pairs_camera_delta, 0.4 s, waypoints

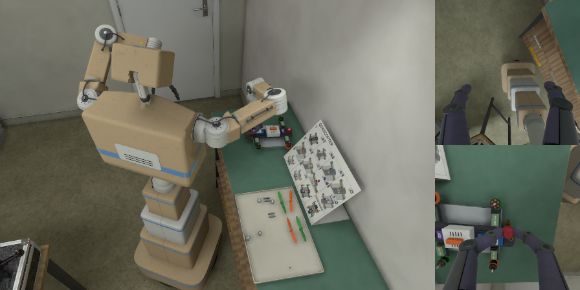R 191 -73 1612, 2 66 75, -99 9 -6, 15, tips 0 -15 146, 0 16 146. L -282 -271 1589, 1 66 75, 94 24 -23, 126, tips 0 75 146, 0 -74 147. Base. Camera 1293, -1 -66 -75

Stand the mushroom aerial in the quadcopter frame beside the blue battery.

R: position x=-20 y=-40 z=+48 rotation rx=+0.1 ry=+1.5 rz=+1.7 grip=-14 thumb thumb_x=+0 thumb_y=+10 thumb_z=-4 index index_x=+0 index_y=-15 index_z=-7 | L: position x=+0 y=+0 z=+0 | base forward=+0 left=+0 turn_left=+0.0
